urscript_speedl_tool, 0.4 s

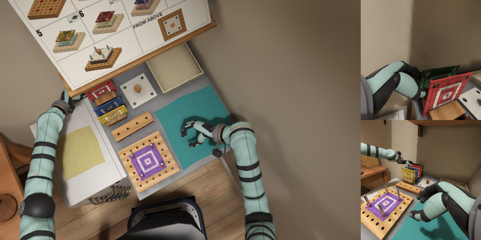R 36 1011 164, -53 77 -36, -56 0 83, 30, tips 13 18 105, 18 60 105, 4 61 105. L -339 1082 367, 70 61 37, 47 0 -88, 16, tips 13 -25 104, 20 -53 105, 5 -54 106. Base. Camera 1147, 1 97 22, 100 -1 0

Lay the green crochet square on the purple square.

speedl(in_tool([0.000, 0.000, 0.000, 0.00, 0.00, 0.00]), a=5) # right
rq_move(159) # right
set_thumb([0.000, 0.000, 0.000]) # right
set_index([0.000, 0.000, 0.000]) # right
set_middle([0.000, 0.000, 0.000]) # right
speedl(in_tool([0.000, 0.000, 0.000, 0.00, 0.00, 0.00]), a=5) # left
rq_move(233) # left
set_thumb([0.001, -0.010, 0.000]) # left
set_index([0.000, 0.012, 0.000]) # left
set_middle([0.000, 0.017, -0.003]) # left
set_base([0.000, 0.000, 0.000])
